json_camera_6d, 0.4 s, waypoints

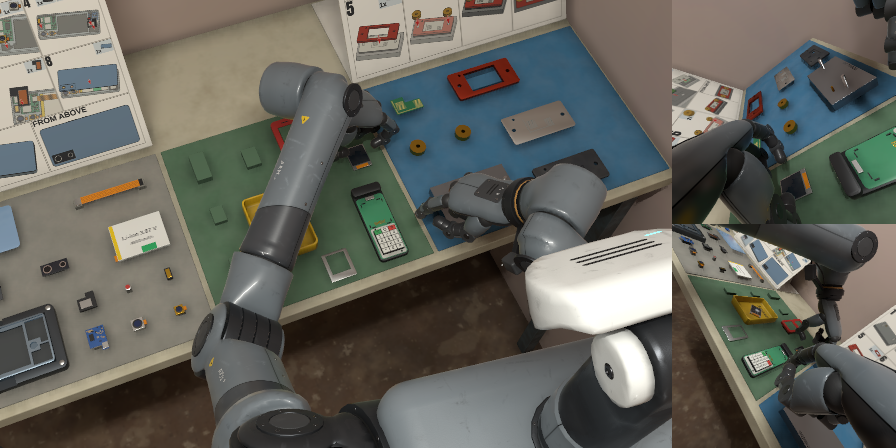R 177 13 1153, -3 47 88, -75 -59 29, 0, tips 35 77 94, 30 110 121, 6 40 65, -13 38 59. L 35 -118 1275, -3 48 88, -86 44 -27, 21, tips 17 -21 108, 26 -72 109, 6 -44 75, -13 -40 67. Base. Camera 1087, 2 -48 -88
{"right": {"position": [0.177, 0.013, 1.153], "rotation": [-0.661, 0.650, -0.374, -0.750, -0.594, 0.292], "gripper": 0.000, "thumb": [0.035, 0.077, 0.094], "index": [0.030, 0.110, 0.121], "middle": [0.006, 0.040, 0.065], "ring": [-0.013, 0.038, 0.059]}, "left": {"position": [0.035, -0.118, 1.275], "rotation": [0.515, 0.759, -0.398, -0.857, 0.441, -0.267], "gripper": 0.021, "thumb": [0.017, -0.021, 0.108], "index": [0.026, -0.072, 0.109], "middle": [0.006, -0.044, 0.075], "ring": [-0.013, -0.040, 0.067]}, "base": [0.000, 0.000, 0.000]}

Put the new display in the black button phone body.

{"right": {"position": [0.177, 0.014, 1.153], "rotation": [-0.661, 0.650, -0.374, -0.750, -0.594, 0.292], "gripper": 0.000, "thumb": [0.035, 0.077, 0.094], "index": [0.029, 0.110, 0.121], "middle": [0.006, 0.040, 0.064], "ring": [-0.013, 0.038, 0.059]}, "left": {"position": [0.035, -0.109, 1.294], "rotation": [0.508, 0.768, -0.391, -0.861, 0.438, -0.259], "gripper": 0.021, "thumb": [0.017, -0.021, 0.108], "index": [0.026, -0.071, 0.109], "middle": [0.006, -0.044, 0.074], "ring": [-0.013, -0.040, 0.066]}, "base": [0.000, 0.000, 0.000]}
